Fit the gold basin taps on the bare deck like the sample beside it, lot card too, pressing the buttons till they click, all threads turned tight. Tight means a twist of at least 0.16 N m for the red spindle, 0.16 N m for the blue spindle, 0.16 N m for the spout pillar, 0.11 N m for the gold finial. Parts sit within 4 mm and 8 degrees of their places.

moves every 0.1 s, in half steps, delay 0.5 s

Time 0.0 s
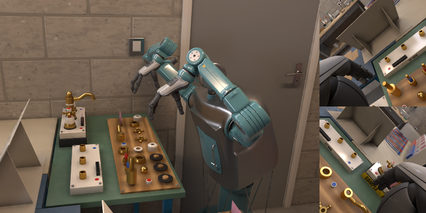C520 R489613623500600500406500466096t515488623i521606624m504606625e496591698 L510607533500600500594500534096t515512623i521394624m504394625e575595492

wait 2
R500502500 L500502500
Re501496502 Le502496499
hold
Re503492503 Le504492499
Re501492504 Le507492499
Re504490505 Le509488498
Re502488506 Le509488498
Re504486507 Le509486498
Re505484506 L500502500e510486499
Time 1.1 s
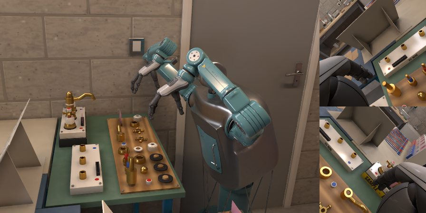C520 R489613623500600500406500466096t515488623i521606624m504606625e496590698 L511607533500600500594500534096t515512623i521394624m504394625e575594492

Re505484506 Le511484498
R499502498e505482506 L497502500e511482498
Re507480508 Le511480498
Re507480508 Le511480498
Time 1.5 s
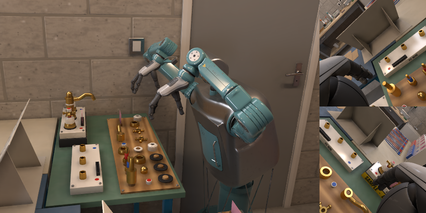C520 R489613623500600500406500466096t515488623i521606624m504606625e496588699 L510607533500600500594500534096t515512623i521394624m504394625e577592492

Re507478508 Le514478498
Re507478508 Le514476498
hold
hold
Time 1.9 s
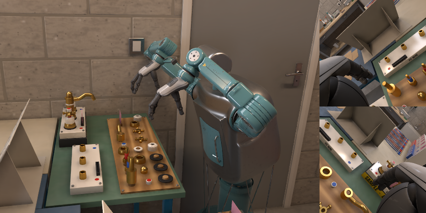C520 R489613623500600500406500466096t515488623i521606624m504606625e498584701 L510607533500600500594500534096t515512623i521394624m504394625e579588491

L514454507
hold
hold
hold
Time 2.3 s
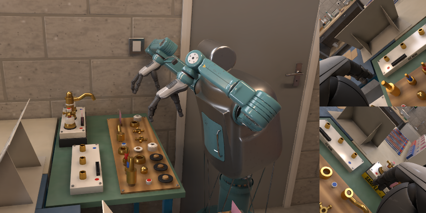C520 R490613623500600500406500466096t515488623i521606624m504606625e499581702 L509611532501600500594499534096t515512623i521394624m504394625e580587491

L500502500
hold
R501500502500500500500e501494502 Le503492500
Re503490503
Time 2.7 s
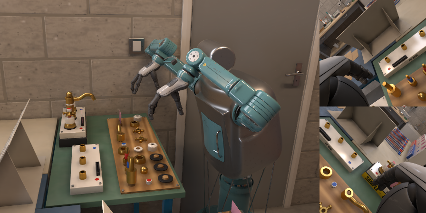C520 R489613623500600500406500466096t515488623i521606624m504606625e498581702 L510607532500600500594500534096t515512623i521394624m504394625e581585491

Re503490503 L500500503e506488500
R498500501 L501492502
hold
hold
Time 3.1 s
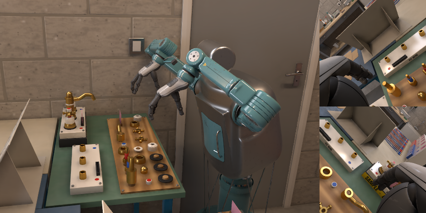C520 R489613623500600500406500466096t515488623i521606624m504606625e499581702 L510607532500600500594500534096t515512623i521394624m504394625e581586491

hold
hold
B501500502
B505501510
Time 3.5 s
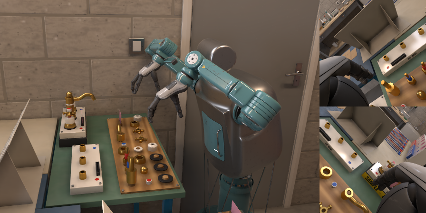C520 R489613623500600500406500466096t515488623i521606624m504606625e499580702 L510609532501600500594499534096t515512623i521394624m504394625e581585491

B512502524
B520504538
B526505549
B530506558
B533507566
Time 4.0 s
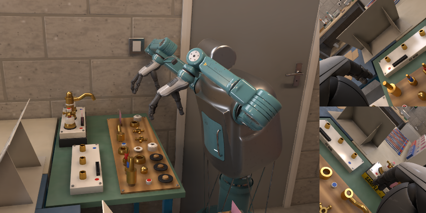C520 R489613622500600500406500466096t515488623i521606624m504606625e498580702 L511607532500600500594500534096t515512623i521394624m504394625e581585491

B535508570
B537509572
B536508571
B534507567
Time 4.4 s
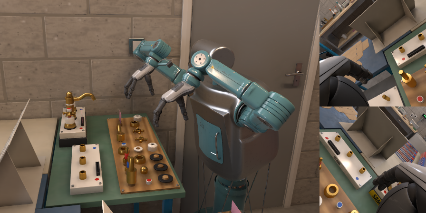C520 R482613602500600500411500454096t515488623i521606624m504606625e484580685 L515607515500600500589500546096t515512623i521394624m504394625e589585485

B530506560
B525506550
B520504539
B514503527
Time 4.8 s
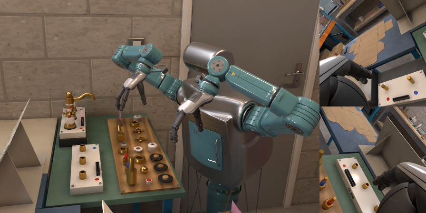C520 R477613565500600500424500436096t515488623i521606624m504606625e461580648 L528607488500600500576500564096t515512623i521394624m504394625e606585475

B507501514
hold
hold
hold
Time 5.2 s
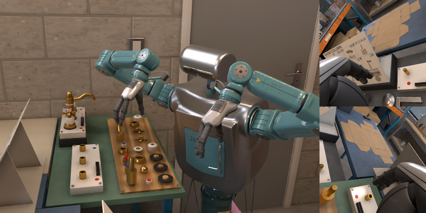C520 R478613536500600500436500423096t515488623i521606624m504606625e447580612 L542607468500600500564500577096t515512623i521394624m504394625e623585469

hold
hold
hold
R515518505500478500500t500503501i500497501m500497500 L525500502
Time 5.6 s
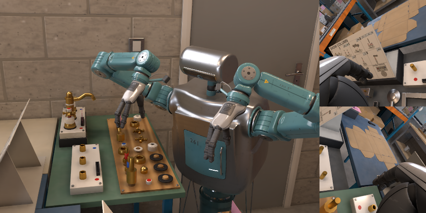C520 R479613530500600500439500421096t515488623i521606624m504606625e445580601 L546607465500600500561500579096t515512623i521394624m504394625e628585468

R533538511500454500500t500508501i500492501m500491500 L555500503
R541550515500440500500t500512501i500489501m500488500 L580500505
R542552512500436500500t500511500i500488500m500488500 L593500507
R543554508500434500500t500509500m500494500 L599500508
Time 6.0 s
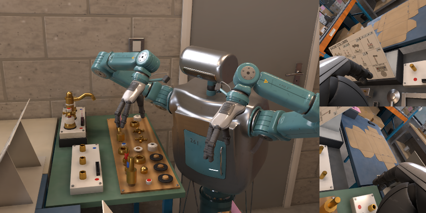C520 R479613530500600500439500421096t515488623i521606624m504606625e445580602 L546607465500600500561500579096t515512623i521394624m504394625e628585469

R544554505499434498500t500510501i500494501m500496500e486542512 L597500506
R543554500500436497500t500503500i500499500 L582500504
R541554496502436499500t500504500i500498500 L559500502
R540556492500434500500t501517499i500489500m500494500 L531500502
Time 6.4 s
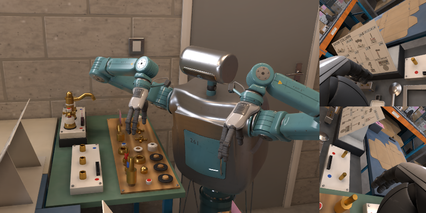C520 R486621532500600500469500405083t515498625i521596626m504596625e441586604 L558607466500600500561500579096t515512623i521394624m504394625e636589470

R541556489500434500500t500500499i500500499m500498500
R541554486500434500500t500505500i500496500m500496500
R540554482500434500500t499491500i500504500m500499500e498536452
R539556477499434498500i500502500
